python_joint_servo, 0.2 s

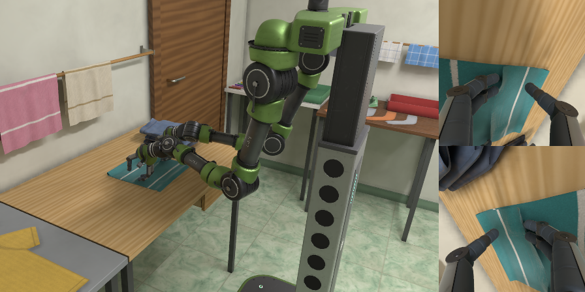R joints -18 12 85 -45 -36 -126, 693 -94 842, 53 0 -85, -83 20 -52, 43, tips 0 -31 146, 12 29 147, -12 29 147. L joints -16 7 91 -41 -36 -131, 669 119 843, 52 0 -85, 84 20 51, 43, tips 0 31 146, 12 -29 147, -12 -29 147. Torso joints 611. Base. Camera -284 1256 1631, 41 -82 -41, -88 -47 5
right.servo_j([-0.314, 0.202, 1.487, -0.780, -0.624, -2.204])
right.gripper.move(0.043)
right.move_thumb(0.000, -0.031, 0.146)
right.move_index(0.012, 0.029, 0.147)
right.move_middle(-0.012, 0.029, 0.147)
left.servo_j([-0.277, 0.122, 1.594, -0.713, -0.626, -2.283])
left.gripper.move(0.043)
left.move_thumb(0.000, 0.031, 0.146)
left.move_index(0.012, -0.029, 0.147)
left.move_middle(-0.012, -0.029, 0.147)
torso.move(0.611)
base.move(0.000, 0.000, 0.000)

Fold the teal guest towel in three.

right.servo_j([-0.316, 0.197, 1.566, -0.715, -0.680, -2.285])
right.gripper.move(0.045)
right.move_thumb(0.000, -0.032, 0.146)
right.move_index(0.012, 0.030, 0.147)
right.move_middle(-0.012, 0.031, 0.147)
left.servo_j([-0.279, 0.119, 1.668, -0.655, -0.683, -2.356])
left.gripper.move(0.045)
left.move_thumb(0.000, 0.032, 0.146)
left.move_index(0.012, -0.031, 0.147)
left.move_middle(-0.012, -0.031, 0.147)
